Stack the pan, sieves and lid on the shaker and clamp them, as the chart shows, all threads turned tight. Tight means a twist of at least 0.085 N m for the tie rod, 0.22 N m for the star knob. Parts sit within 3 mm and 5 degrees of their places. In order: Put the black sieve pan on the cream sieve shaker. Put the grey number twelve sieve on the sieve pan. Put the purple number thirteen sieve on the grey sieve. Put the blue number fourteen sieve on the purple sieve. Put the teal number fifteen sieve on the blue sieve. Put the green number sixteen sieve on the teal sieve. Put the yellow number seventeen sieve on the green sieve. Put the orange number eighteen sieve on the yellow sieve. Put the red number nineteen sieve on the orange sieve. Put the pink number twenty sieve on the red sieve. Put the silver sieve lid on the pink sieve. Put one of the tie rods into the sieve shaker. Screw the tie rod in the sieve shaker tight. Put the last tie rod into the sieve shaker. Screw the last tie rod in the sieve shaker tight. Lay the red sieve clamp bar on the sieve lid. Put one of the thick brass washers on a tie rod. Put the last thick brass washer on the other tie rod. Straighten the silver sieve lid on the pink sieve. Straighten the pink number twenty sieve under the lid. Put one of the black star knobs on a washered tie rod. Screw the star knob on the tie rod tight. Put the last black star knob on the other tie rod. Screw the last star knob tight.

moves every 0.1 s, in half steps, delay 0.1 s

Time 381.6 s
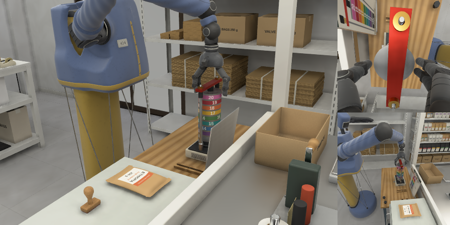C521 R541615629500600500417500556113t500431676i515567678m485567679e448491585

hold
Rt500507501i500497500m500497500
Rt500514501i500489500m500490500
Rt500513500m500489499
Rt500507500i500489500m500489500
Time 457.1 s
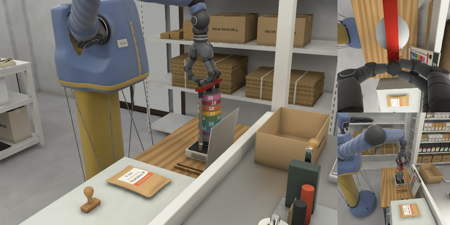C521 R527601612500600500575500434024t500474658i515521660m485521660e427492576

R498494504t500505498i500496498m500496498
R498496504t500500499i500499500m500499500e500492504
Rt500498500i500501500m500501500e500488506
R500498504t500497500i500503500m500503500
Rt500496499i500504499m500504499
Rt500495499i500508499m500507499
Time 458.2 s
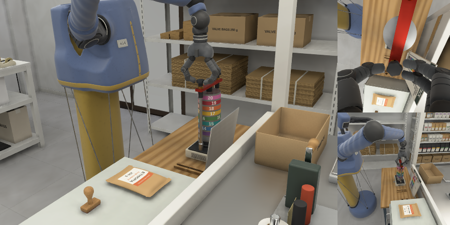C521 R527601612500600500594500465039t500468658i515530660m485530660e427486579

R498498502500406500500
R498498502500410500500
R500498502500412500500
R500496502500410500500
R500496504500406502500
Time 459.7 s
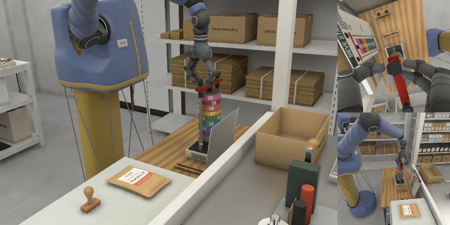C521 R528601611500600500434500575039t500469658i515530660m485530660e428472588

R500496506500402500500e506480520
R500498506500402502500
R500496504500400500500e508478522
R500498504502400500500
R498496504500400500500
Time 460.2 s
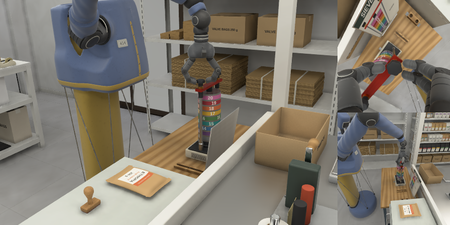C521 R528601612500600500400500491039t500469658i515530660m485530660e429465595

R498496504500402500500e506480522
R498496504500402500500
R498496506500400500500e508478524
R498496504500400500500
R498498502500402500500
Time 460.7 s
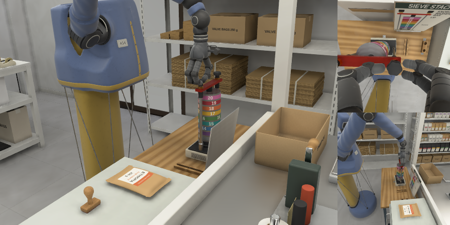C521 R528600612500600500449500414039t500469658i515530660m485530660e430458601

R498498504502404500500e502500504
R498498504502420500500t500505500i500496500m500495500e500510492
R498498502500452500500e500514484
R498496502500480500500i500496500m500495500
R498496504500494500500t500503500i500496500m500495500e502510490
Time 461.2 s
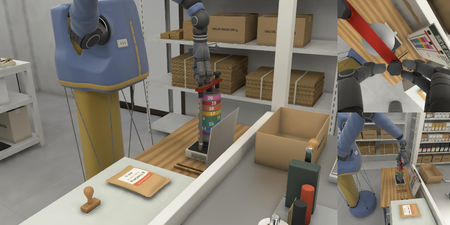C521 R527601612500600500522500402032t500472658i515527660m485527660e430457603

R500496504i500496500m500495500e504510494
Rt500502500i500501500m500495500e504508496
Rt500500499i500499499m500499499
R500498504498518500500t500504497i500496498m500497498e498528472
R502498506498554500500t500506497i500493498m500495497e490580422
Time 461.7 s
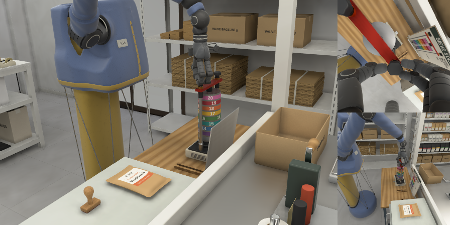C521 R527600612500600500523500403028t500474658i515525660m485523660e430460600

R500500502500584500500t500506497i500493498m500493497e488602406
R500498500500596500500t500505498i500493497m500491496
R500498504498598500500t500507497i500494497
R500498506498596500500i500495498
R500498504500596500500t500509497i500493498m500491497
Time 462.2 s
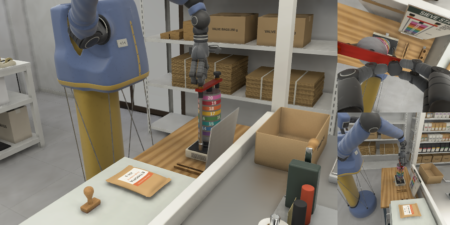C521 R528601612500600500454500411024t500475657i515522659m485522659e428474587

R498498502500596500500i500492497e500526484
R498498502500596500500t500509497m500490496
R498498504498594500500
R498498504498594500500e502524486
R498498504498596500500
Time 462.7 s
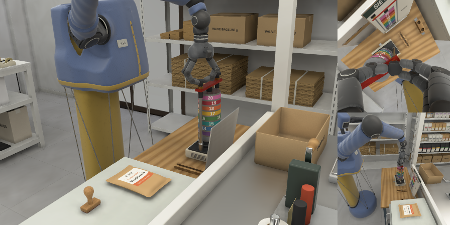C521 R528600612500600500402500480024t500476657i515522659m485522660e427481582

R498498504500594500500e502516490
R498498502500590500500e500504496
R498498504498590500500
R498498504498590500500e500518490
R498498502500594500500
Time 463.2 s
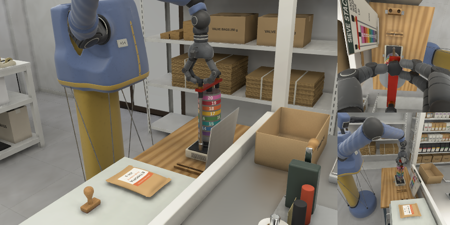C521 R528601611500600500422500563024t500476657i515522659m485521660e427484581

R498498504500596500500e500522486
R498498504500596500500
R498498504498594500500
R496498504498594500500e500520490
R498498504500596500500
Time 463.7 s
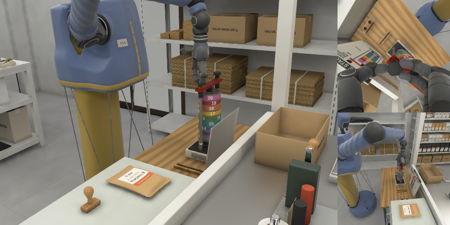C521 R527601611500600500500500600024t500476657i515522659m485521660e427489577

R498498504500596500500e498520490
R496498504498596500500
R496498506498594500500e500520490
R498498506500594500500
R498498506500596498500e500518490
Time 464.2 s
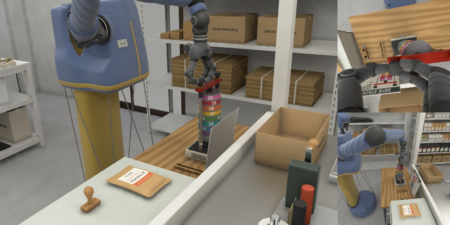C521 R527601611500600500578500562024t500476658i515522659m485522660e427493575

R498498506498594498500
R498498506498590500500e502512494
R498498506500588500500e500488506
R498498506500592500500e498488506
R498498506498592500500t500507497i500493497m500492496
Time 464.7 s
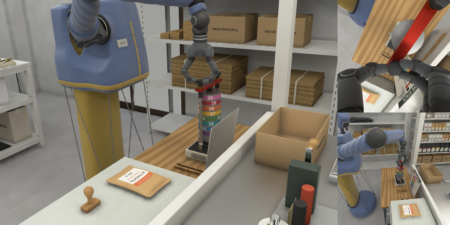C521 R527601612500600500598500480024t500476657i515522659m485522660e427494575

R500498504500568498500t500503499i500497499m500496499e500506498
R500498504500536498500t500499500i500499500m500499500
R498498504500514500500t500498500i500502500m500502500e500494502
Rt500497500i500503500m500503500
Rt500496500i500504499m500503499
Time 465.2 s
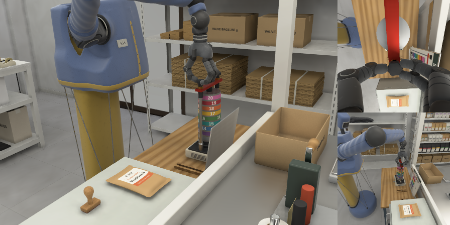C521 R527601612500600500575500434027t500475658i515524660m485523660e427493575

Rt500495500i500505500m500506500
Rm500506500
Rt500498501m500504500
Rm500501500
hold
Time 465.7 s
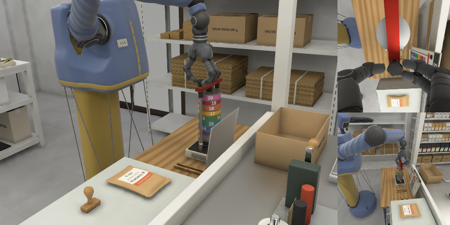C521 R527601612500600500575500434038t500469659i515529660m485530660e427492576

hold
R500498502498460500500
R498498502500420500500e498492504
R498496502500406500500
R498496502500404500500e496486506
R500498502500404500500
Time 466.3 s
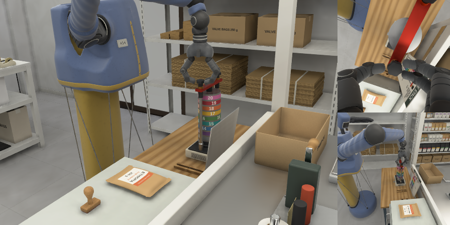C521 R527601612500600500599500484038t500469659i515529660m485530660e427490577

R500498502500406500500e500486508
R500498502502406500500
R500496500500406502500e500486508
R500496500500406500500
R502496504500404500500e502484510
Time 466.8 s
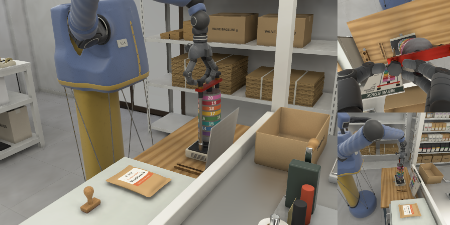C521 R527601611500600500574500568038t500469659i515529660m485530660e427486579

R500498504500404500500
R500496504500406500500e504482512
R500496502500406500500
R502496502500404500500e504484512
R500498504500404500500
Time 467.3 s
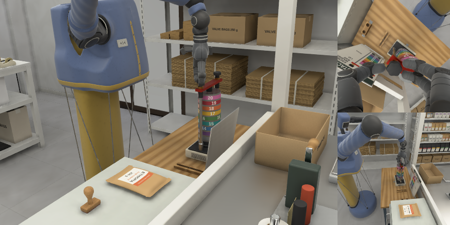C521 R527601611500600500492500600038t500469659i515529660m485530660e427480582

R500496504500406500500e504482514
R500498504500406500500
R502496504500406500500e506482514
R500496504500404500500
R500496506500404500500e504482516
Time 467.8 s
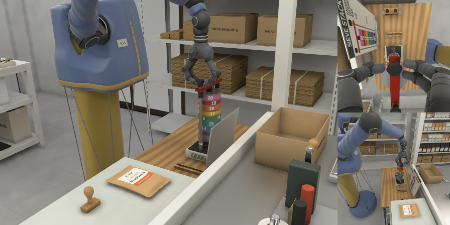C521 R528601611500600500417500556038t500469659i515529660m485530660e428474587

R500498506500402500500
R500496504500400500500e506480518
R498498504500400500500
R498498506500402500500e506480518
R498496504500402500500
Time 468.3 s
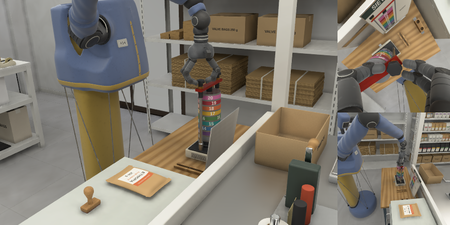C521 R528601612500600500406500466038t500469659i515529660m485530660e429468592

R498496504500402500500e506478522
R498498504500400500500
R498496504500400500500
R498496504500402500500e508480522
R498496504500402500500
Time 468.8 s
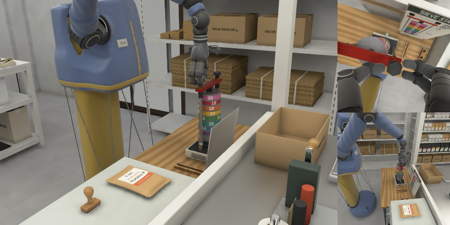C521 R527601612500600500472500404038t500469659i515529660m485530660e429461598

R498496504500414502500t500506500i500496500m500495500
R498498502500446502500
R500498502500476500500i500496500m500495500e500510490
R498498502500492500500i500496500m500495500
Rt500497500i500496500m500495500
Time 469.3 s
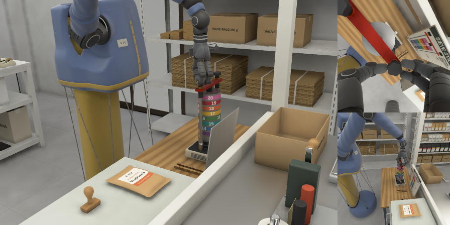C521 R527601612500600500525500403029t500474659i515525660m485525660e431458602

R500496504i500496501m500495500
Ri500501500m500499500
Rt500504499i500498499m500498499
Rt500509497i500495497m500495497
Rt500512495i500491496m500492496
R500498504500502500500t500508496i500493497
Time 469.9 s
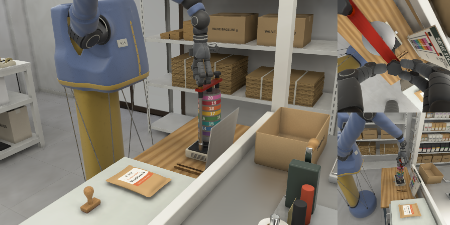C521 R527601612500600500525500403026t500474658i515523660m485522660e430458602

R500498504500532498500t500508496i500492497m500491496e490550450
R502496504500570498500m500491497e482600404
R500496502500592500500t500509496i500491496m500490496e488598416
R500496502500596500500
R502496506498596500500i500492497
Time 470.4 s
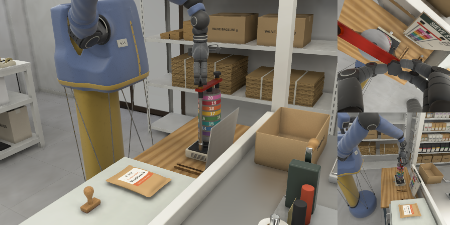C521 R527601612500600500482500402024t500475658i515522659m485521660e427472588

R502496504498596500500
R500496502500596500500e502524484
R500498502500598500500
R500498502498596500500
R500496500498594500500e502522486
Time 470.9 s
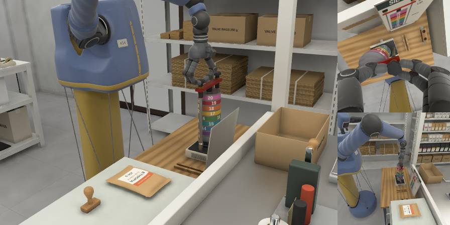C521 R528601612500600500411500454024t500475658i515522660m485521660e427479583

R500498500500596500500
R498498502500596500500e500520488
R498496500500592500500e500506498
R498496500498590500500
R498498502498590500500e500516490
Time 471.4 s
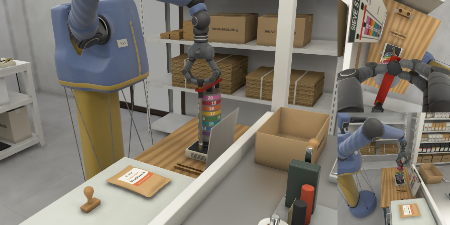C521 R528601611500600500408500540024t500475658i515522660m485521660e427483581

R498498502500592500500
R496496502500594500500e498520486
R496498502498594500500
R496498502498596500500e498520488
R496496502500596498500
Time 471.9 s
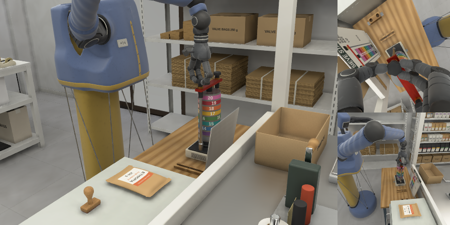C521 R528601611500600500472500596024t500475658i515522660m485521660e427487578

R496498502500596498500e496522488
R496498502500594500500
R496496504498594500500
R496498504498596500500e500518490
R496498504500596500500
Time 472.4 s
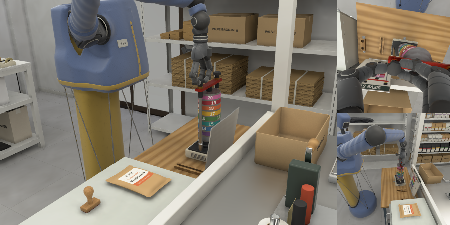C521 R527601611500600500558500582024t500475658i515522660m485521660e427493575

R496496506500596500500
R496498506498594500500e500516492
R496498506498590500500
R498496506498588500500e500488506
R498498506500590500500e498482508
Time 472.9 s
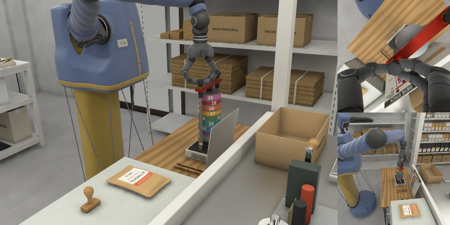C521 R527601611500600500600500507024t500476658i515522660m485521660e427496574

R498496508500594500500
R498496506500584498500t500506497i500494498m500494498e500514494
R498498506498554498500t500501499i500498499m500498499e500500500
R498498506498526500500t500499500i500501500m500501500e502490506
Rt500498500i500502500m500502500
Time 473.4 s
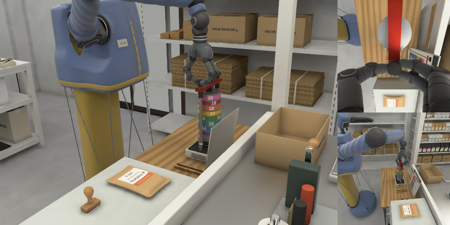C521 R527601612500600500578500437024t500475658i515522660m485521660e427494575

R500498504500502500500t500496500i500503500m500503500
Rt500494501i500505500m500506500
Ri500506500m500507500
R500496504i500504500m500505500
Rt500499500m500502500
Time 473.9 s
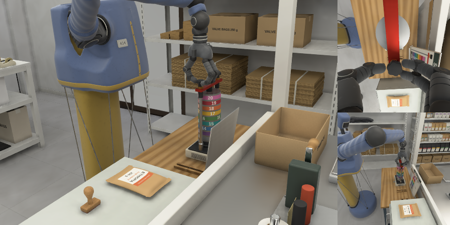C521 R527601612500600500575500434036t500469659i515528660m485528660e427493575

R500496504500488500500
R498498504500452500500
R498498502500418500500e498490504
R498496500500406500500
R500496502500406500500e498484508
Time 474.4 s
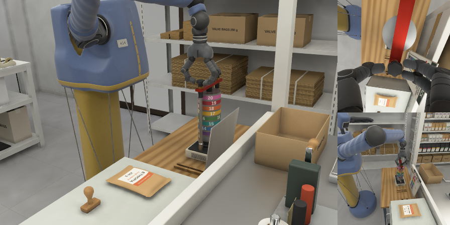C521 R527601612500600500593500462039t500468659i515530660m485530660e427492576

R500498502500406502500
R500496502500404502500e500486508
R500496502502404500500
R498498502500406500500e498486506
R500498502500406500500
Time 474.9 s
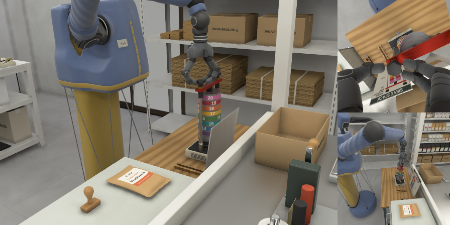C521 R527601611500600500587500549039t500468659i515530660m485530660e427487578

R502496504500404500500e502484510
R500498502500404500500
R500496502500406500500e502484510
R500496502500406502500
R502496504500404500500e504484512
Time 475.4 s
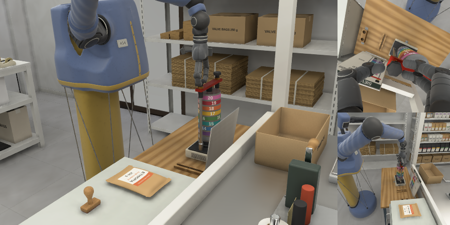C521 R527601611500600500516500599039t500468659i515530660m485530660e427482581

R502498504500404500500
R500496504500406500500e502482514
R500496504500406500500
R500498506500404500500e504484512
R500498506500404500500
